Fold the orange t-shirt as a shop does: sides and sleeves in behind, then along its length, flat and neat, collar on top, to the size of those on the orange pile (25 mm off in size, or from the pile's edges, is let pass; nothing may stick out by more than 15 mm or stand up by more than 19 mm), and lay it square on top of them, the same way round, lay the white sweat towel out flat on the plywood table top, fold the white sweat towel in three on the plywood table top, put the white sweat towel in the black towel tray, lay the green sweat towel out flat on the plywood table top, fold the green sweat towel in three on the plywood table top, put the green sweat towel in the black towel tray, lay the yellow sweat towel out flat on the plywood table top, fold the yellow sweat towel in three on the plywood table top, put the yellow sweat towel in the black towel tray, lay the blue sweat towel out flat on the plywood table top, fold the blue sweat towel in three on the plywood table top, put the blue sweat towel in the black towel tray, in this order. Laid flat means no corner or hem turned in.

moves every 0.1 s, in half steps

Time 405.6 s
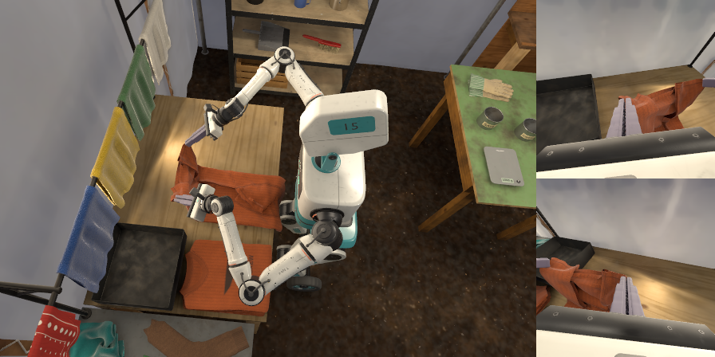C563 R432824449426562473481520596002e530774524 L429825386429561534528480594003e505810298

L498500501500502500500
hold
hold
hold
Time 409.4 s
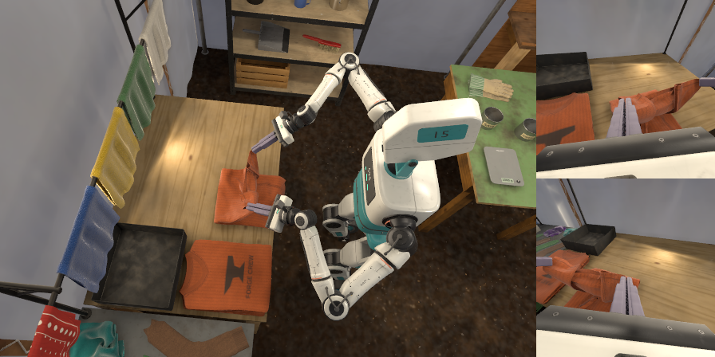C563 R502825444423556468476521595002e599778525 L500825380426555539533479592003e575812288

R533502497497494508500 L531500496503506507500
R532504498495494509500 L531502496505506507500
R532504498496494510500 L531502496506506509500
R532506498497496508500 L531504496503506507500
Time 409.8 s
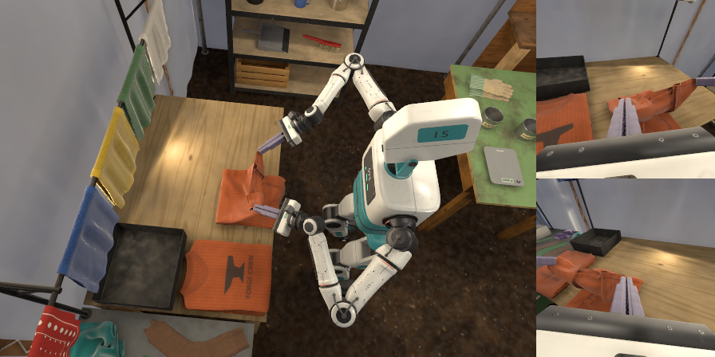C563 R509825443421549463470522593002e606782529 L506825379425550544538478590003e581814282

R532508498499496507500 L531508496503504507500
R532516498499496507500 L531516496502504506500
R532524498498496505500 L531522496502504506500
R530530499498496505500 L529528497502504506500
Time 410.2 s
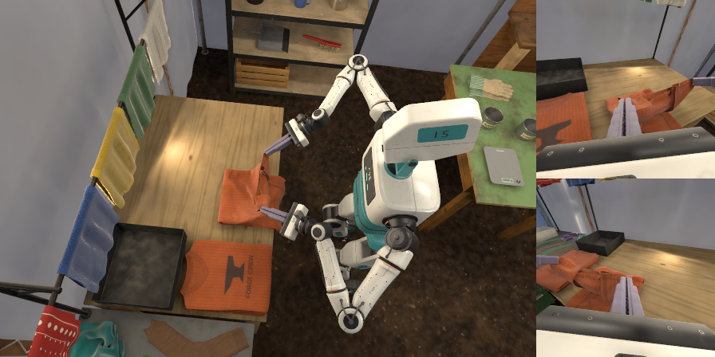C563 R516829443420545461467521592002e612786531 L513828378424545547542479588003e588816278

R527532498498496505500e524528505 L527532498502504506500e534508482
R520526496e521540504 L521528498501502504500e524504486
R514518498499498503500e522546502 L514520498501502502500
R511516500e524546501 L512516502501502502500e516514498
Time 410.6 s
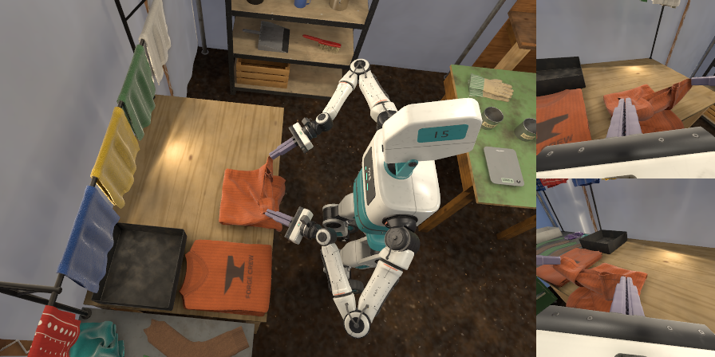C563 R521834442419542459465521591002e617794532 L518834378423542549544479587003e594817275

R511516500499498503500e523546499 L512514504501502502500e526538507
R509516501499498503500e525546497 L511514500501502502500e536556514
R509516501500498504500e526550496 L510516498501502504500e547564520
R511516500e531554492 L510516498e554572528
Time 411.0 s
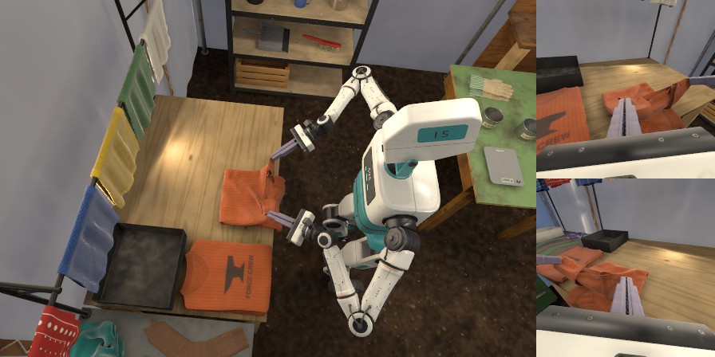C563 R523837443419540457463521590002e622804532 L520837378424541550546479586003e601828277

R513518499500498504500e534554488 L511518500501500504500e558570532
R513520501e536552488 L513520499501500504500e559564534
R513524501500500504500e541556484 L514524498501502504500e567562538
R517530500498498505500e547560479 L516528498501502504500e575558541
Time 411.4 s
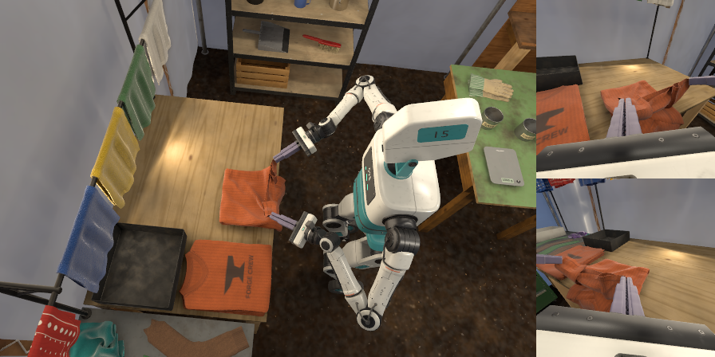C563 R526842443418538456461520590002e630815529 L523842378423538551547479586003e614842285

R517532500e550556475 L516530498500502504500e574546539
R516532502499500503500e546548475 L514530498500500504500e565532534
R513530501500500504500e542540476 L513530499501500504500e557522524
R513528499500498504500e537534479 L513528499501502504500e549514519
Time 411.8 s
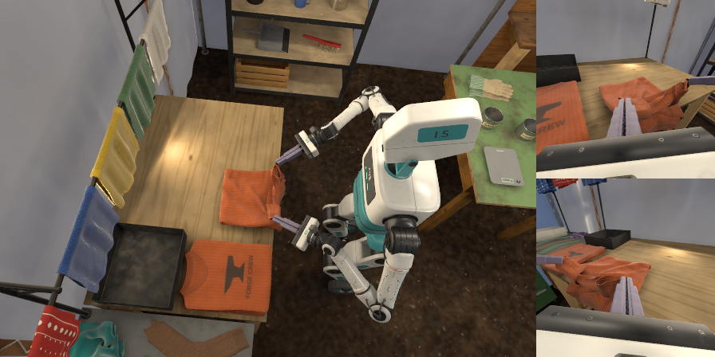C563 R529848443418535456460520590002e640826524 L526848378422535552548480585003e629850292

R512526497e531526481 L511526500501502504500e540508514
R510524498499498503500e527522482 L511526500501502504500e534504510
R508524499e524516484 L509522501e529502508
R506520500501498502500e519512488 L506518500501502502500e521500504
